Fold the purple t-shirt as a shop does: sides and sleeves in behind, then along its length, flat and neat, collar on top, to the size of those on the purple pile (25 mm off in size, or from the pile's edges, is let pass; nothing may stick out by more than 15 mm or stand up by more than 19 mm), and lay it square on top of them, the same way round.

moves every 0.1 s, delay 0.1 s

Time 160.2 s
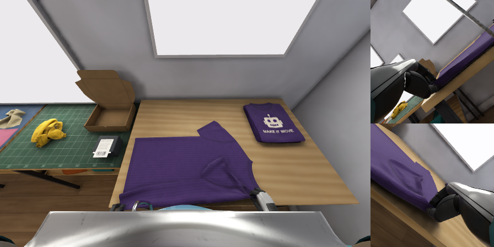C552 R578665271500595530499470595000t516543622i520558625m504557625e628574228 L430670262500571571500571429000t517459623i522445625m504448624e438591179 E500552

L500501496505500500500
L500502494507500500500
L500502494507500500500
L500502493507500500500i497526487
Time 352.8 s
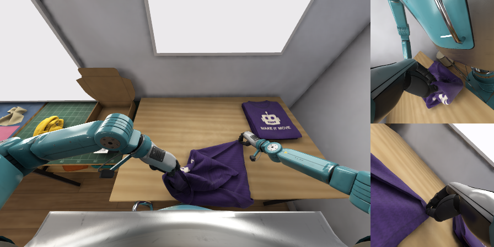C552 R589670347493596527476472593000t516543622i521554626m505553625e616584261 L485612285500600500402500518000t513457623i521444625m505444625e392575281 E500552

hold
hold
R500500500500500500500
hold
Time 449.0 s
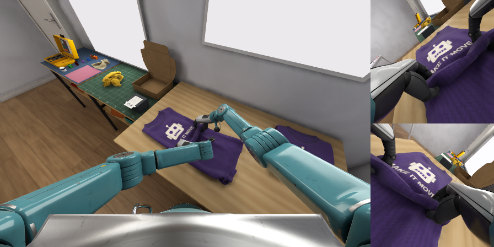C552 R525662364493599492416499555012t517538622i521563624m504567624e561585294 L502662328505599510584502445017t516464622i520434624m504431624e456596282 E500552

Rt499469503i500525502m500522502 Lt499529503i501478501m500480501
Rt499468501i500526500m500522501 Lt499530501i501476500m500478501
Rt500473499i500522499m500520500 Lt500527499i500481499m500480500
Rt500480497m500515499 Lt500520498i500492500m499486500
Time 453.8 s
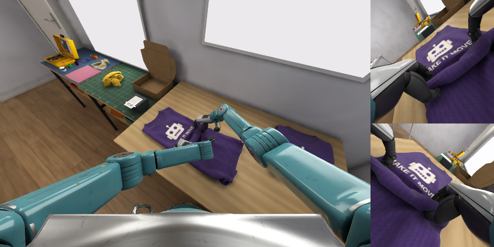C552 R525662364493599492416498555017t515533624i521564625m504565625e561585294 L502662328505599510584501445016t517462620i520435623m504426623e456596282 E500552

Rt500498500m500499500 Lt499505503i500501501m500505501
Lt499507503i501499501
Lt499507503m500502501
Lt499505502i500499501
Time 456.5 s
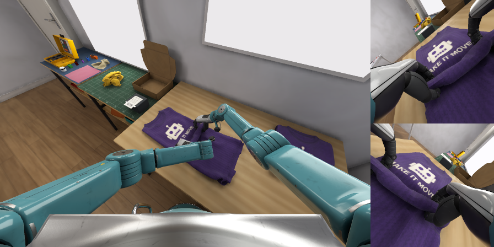C552 R525661363493599492416499555026t516529623i521568625m504572624e562586293 L502661328505599510584501445014t517463621i520438623m504430624e456595283 E500552

Lt499503502i500500501m500503501
Lt499506503i501499501m500501501
Rt500501500 Lt499506502i500499501
Ri500498500m500498500 Lt499505502i500498501m500499501
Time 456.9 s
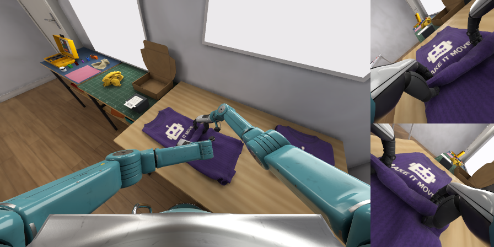C552 R525661363493599492416499555038t515520624i521573625m504573625e562586293 L502661328505599510584501445013t516464622i521438624m504434624e456595283 E500552

Rt500506499i500497500m500499500 Lt499508502i500495501m500497501
Rt501511498i500494499m500497499 Lt500510502i500492501m500495501
Rt501515497i500492498m500496499 Lt500510501i500493501m500495501
Rt500509498i500494499
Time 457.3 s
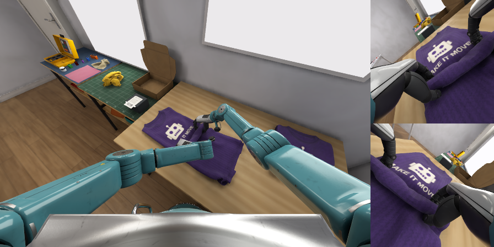C552 R525661363493599492416499555027t516528623i521569625m504571625e562586293 L502661328505599510584501445027t515473624i521432625m504431625e456595283 E500552

Rt500502500i500498500m500498500 Li500498500m500498500
Rt500498501i500501501 Lm500498500
Rt500496502 Lt500499500i500501500m500500499
Ri500501500 Lt500495500i500503500m500502500
Rt499495501i500502501m500500501 Lt501487497i500508498m500505499
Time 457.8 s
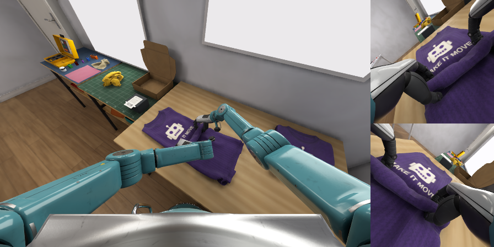C552 R525661363493599492416499555021t516531623i521566625m504569624e562586293 L502661328505599510584501445033t515477624i521429625m504429625e456595283 E500552

Rt499494501i500503501m500501501 Lt502480495i500512497m500507499
Lt501484496
Rt500496500 Lt500495499i500503499
Rt500499500i500499500m500498500 Lt499503501i500500501
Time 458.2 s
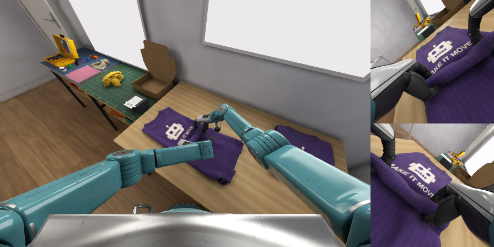C552 R525661363493599492416499555028t515526624i521569626m504569625e562586293 L502661328505599510584501445008t517460621i521439623m504435624e456595283 E500552

Lt499504501i500499501
Rt500502500i500498500m500499500 Lt499507502i500497501m500499501
Rt501508499i500495499m500499500 Lt499509502i500495501m500497501
Rt501512497i500492498m500497499 Lt499506502i500497501m500499501
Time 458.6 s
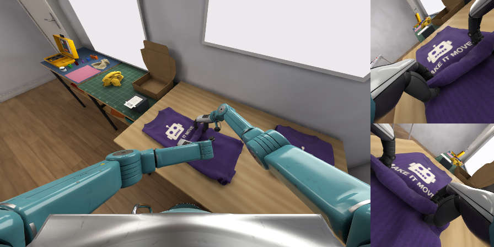C552 R525661363493599492416499555026t515526624i521567626m504568625e562586293 L502661328505599510584501445016t515466623i521437624m504435624e456595283 E500552

Rt502519494i500487496m500494498
Rt502519494i499487496m500492498 Lt500499500
Rt501512496i499492497m500495498 Lt501493498i500504499m500502499
Rt500508498i500494499m500497500 Lt501489497i500506498m500503499
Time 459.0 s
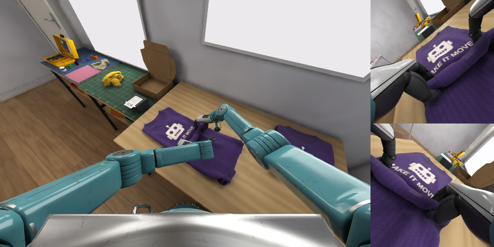C552 R525661363493599492416499555007t516539622i521559624m504562624e562586293 L502661328505599510584501445021t515470624i521435625m504435625e456595283 E500552

Rt501512496i500491497m500496499 Lt502482495i500511497m500506498
Rt501511496 Lt503476490i499515494m500508497
Rt502520491i499485494m500493497 Lt504472486i499519492m501510496
Rt502519492i499485495m500493498 Lt504473485i499520491m501510496
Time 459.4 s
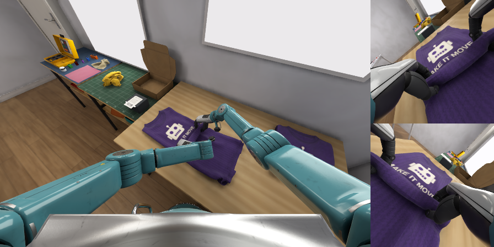C552 R525661363493599492416499555006t516539622i521559624m504561624e562586293 L502661328505599510584501445004t516459621i520441623m504439623e456595283 E500552

Rt503528486i499479491m500490496 Lt504472485
Rt504530484i499477490m501490496 Lt504472485i500521491m500510496
Rt504532483i499476489m501490496 Lt504471484
Rm501490496 Li499522491m500511496
Rt504533482m500489495 Lt503470483i496522490m500512495
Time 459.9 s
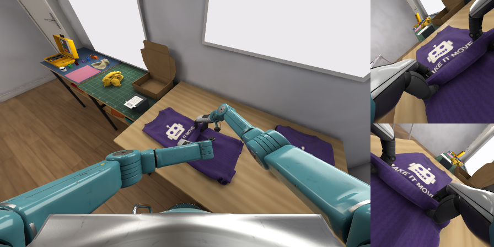C552 R525661363493599492416499555004t517539622i522558625m505559624e562586293 L502661328505599510584501445003t517458621i524441624m505440624e456595283 E500552

Ri497475488m500488495
Rt503534482 Lt503469483i495522490m500513495
Lt504469483
Ri498474488 Li499523489
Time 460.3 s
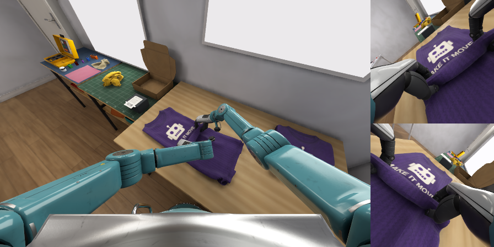C552 R525661363493599492416499555004t517539623i521558625m504558624e562586293 L502661328505599510584501445003t516459622i520441624m504441624e456595283 E500552

Rt504534481m501488495 Lt504468483i499524489
Rt504535481i498473487 Lt505468482m501512494
R500500500 L500499500t505467482
R501499500m501488494 L500498500m501513494
R501496500t504536480i498473487m500487494 L500495500i497524488
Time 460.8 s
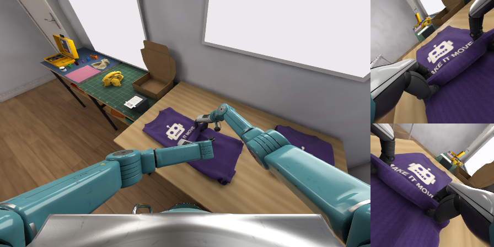C552 R525661363493599492416499555004t517539623i521558625m504558625e563586293 L502661328505599510584501445003t517459622i523442625m504441625e456595283 E500552

R500492500m500487494 L500492500
R500488500 L499489500i497525488
R500486501i498472486 L500487500e496494507
R500485500 L500486500e497492509
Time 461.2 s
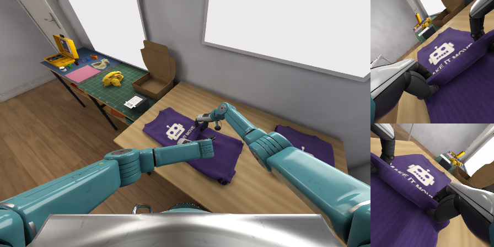C552 R525658363493599492416499555003t517539623i521558626m504557625e565588291 L502658328505599510584501445002t516459622i521441625m505441625e455594284 E500552

R499485500 L500485500t504466481m500514494e497492509
R500486500 L500485500e497494507
R500485500 L500486500m500514493
R500486500 L500487500
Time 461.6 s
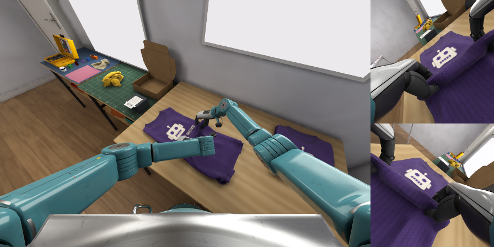C552 R525652363494599492416499555004t517539623i522558626m504557625e569588290 L502651328505599510584501445002t517459623i522442625m504442625e453591288 E500552

R500488500 L500488500i497526488e498494506
R500491500 L500491500e499492507
R500494500 L500494500e499493507
R500497500 Lt504465480i497526487e500496504
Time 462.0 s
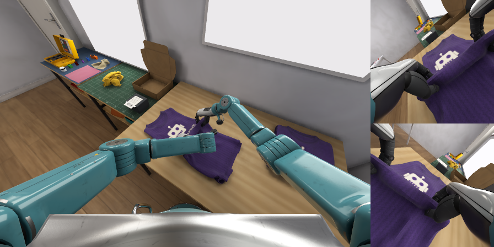C552 R525647363493599492416499555004t517539623i522558626m504557625e571589290 L502647328505599510584501445002t516459623i522442625m503442625e452589290 E500552

hold
hold
Lm502514493
hold
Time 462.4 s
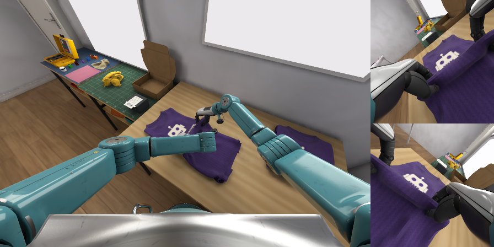C552 R525646363493599492416499555004t517539623i522558626m504557625e571588290 L502646328505599510584501445002t516459623i522442625m503442625e452588291 E500552

Lm501514493
hold
R500499500 L500499500
R500494500e499495499 L500494500e500494500
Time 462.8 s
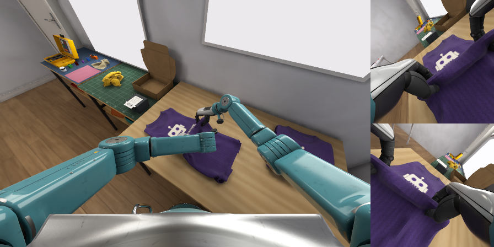C552 R525646363493599492416499555004t517539623i522558626m504557625e571588290 L502646328505599510584501445002t516459623i522442625m505442625e452588291 E500552

R500486500e497487498 L500486500e501486499
R500478500e495480498 L500479500e501479498
R500474500e495478498 L500474500e501476498
R500476500e495478498 L500476500e501477498
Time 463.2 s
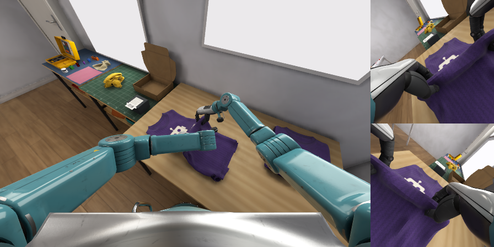C552 R525644365493599492416499555004t517539623i522558626m504557625e570589291 L502645330505599510584501445002t516459623i522442625m504442625e452588292 E500552

R500479500e495478498 L500479500e501478497
R500480500500500500500e495478498 L500480500e501478497
R500480500e495477499 L500480500e501478497
R500480500e495477499 L500480500e501478497
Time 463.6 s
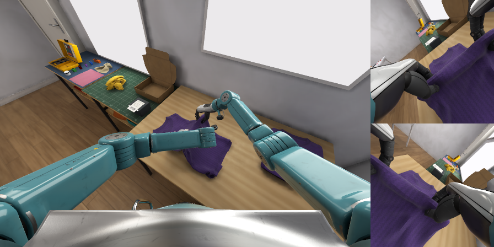C552 R525643367493599492416498555004t517539623i522558626m504557625e568588292 L502644332505599510584501445002t516459623i522442625m504442625e452587293 E500552

R500480500e495477499 L500480500e501478497
R500482500e494477499 L500481500e502478497
R500487500e492476500 L500486500e503480496
Re493484500 Le502487497
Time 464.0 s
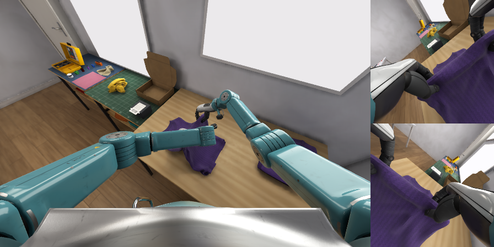C552 R525645369493599492416498555004t517539623i522558626m504557625e566587294 L502645333505599510584501445002t516459623i522442625m504442625e453587294 E500552

hold
hold
L500499500
hold
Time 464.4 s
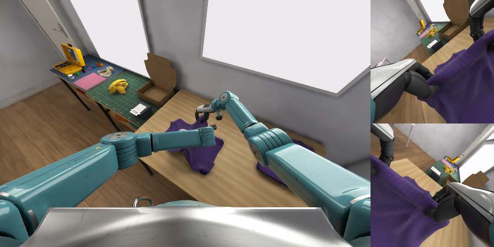C552 R525646369493599492416499555004t517539623i522558626m504557625e564586294 L502646334505599510584501445002t516459623i522442625m504442625e453586293 E500552

hold
R500499500
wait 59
R500498500 L500498500
R500494500e499494500 L500494500e501494499
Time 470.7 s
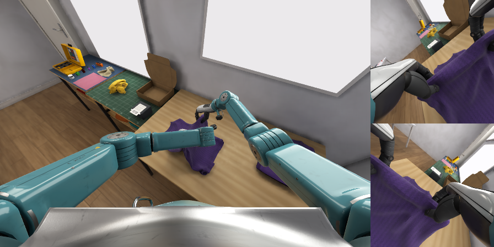C552 R525646369493599492416499555004t517539623i522558626m504557625e564586294 L502646334505599510584501445002t516459623i522442625m504442625e453586293 E500552

R500488500e497486500 L500488500e501487498
R500481500e496479500 L500482500e501481498
R500477499e497477499 L500478500e501478499
R500473500e499477499 L500474500e500476499
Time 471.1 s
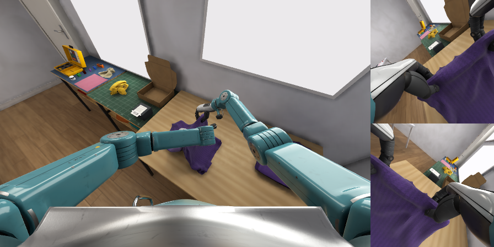C552 R525645370493599492416498555004t517539623i522558626m504557625e563586295 L502646335505599510584501445002t516459623i522442625m504442625e453587294 E500552

R500474500e499477499 L500474500e500477499
R500477500e498477500 L500477500e500478499
R499479500e498477500 L500479500e501478499
R500481500e498477500 L500480500e501479499
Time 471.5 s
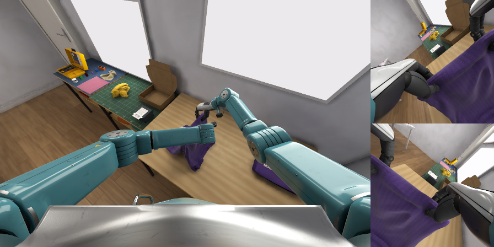C552 R525644371493599492416498555004t517539623i522558626m504557625e563585296 L502644336505599510584501445002t516459623i522442625m504442625e453586295 E500552

R500480500e498477500 L500479500e500479499
R500480500e498477500 L500480499e501479499
R500479500e498477500 L500479499e501479499
R500479500e498478500 L500479500e500478499
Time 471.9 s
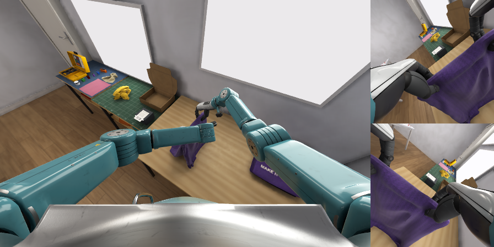C552 R525644372493599492416498555004t517539623i522558626m504557625e562584297 L502644336505599510584501445002t516459623i522442625m504442625e453586295 E500552

R500480500e498478500 L500480500e501479499
R500480500e499478500 L500480500e501479499
R500479500e499478500 L500480500e500479499
R500480499e499478500 L500480500e500479499
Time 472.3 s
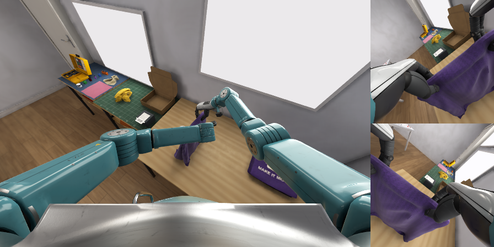C552 R525644373493599492416498555004t517539623i522558626m504557625e561584297 L502644337505599510584501445002t516459623i522442625m504442625e453586295 E500552

R500480499e498477500 L500480500e501479499
R500479500e498477500 L500479500e501478499
R500478500e498477500 L500478500e500478500
R500480500e498477501 L500479500e500478500
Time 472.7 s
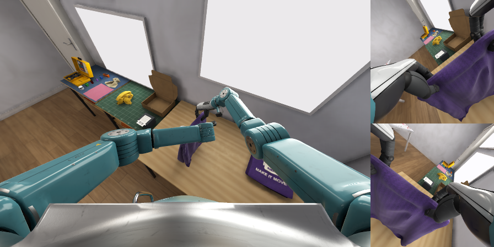C552 R525645373493599492416498555004t517539623i522558626m504557625e560583297 L502645337505599510584501445002t516459623i522442625m504442625e454586295 E500552

R500484500e497476502 L500483500e501480499
R500488500e497479502 L500489500e502485498
L499495499
hold
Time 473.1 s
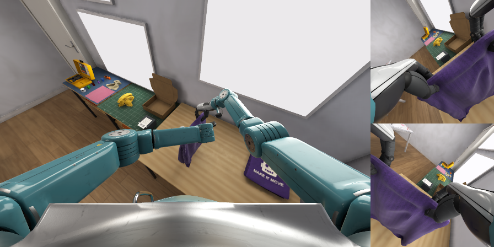C552 R525646373493599492416499555004t517539623i522558626m504557625e559582298 L502647338505599510584501445002t516459623i522442625m504442625e454586295 E500552

L500499500
hold
hold
hold
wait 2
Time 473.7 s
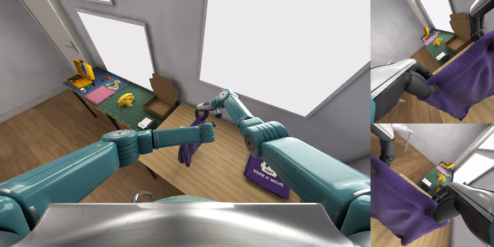C552 R525646373493599492416499555004t517539623i522558626m504557625e559581298 L502646338505599510584501445002t516459623i522442625m504442625e454585295 E500552

hold
hold
hold
hold
hold
hold
hold
hold
hold
hold
hold
hold
hold
hold
hold
hold
hold
hold
hold
hold
Rt504537480
hold
hold
hold
Rt504537479m501487494
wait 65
R501499501 L499500500500500501500
R501499502500501501500 L499500501500501501500
R502499502 L499499502
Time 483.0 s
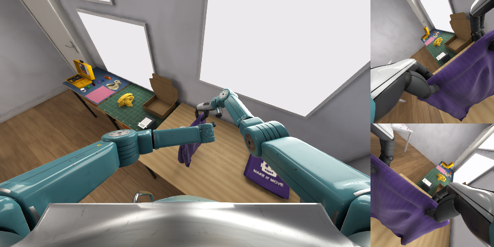C552 R525646373493599492416498555004t517539624i522558626m504557625e559581298 L502646338504599510584502445002t516459623i522442625m504442625e454585295 E500552

R502500502501502501500 L499499504500502501500
R503499503501503501500 L499499506501503502500
R504499504501504502500 L500499507502504502500
R504498505502504503500 L499499508502504503500
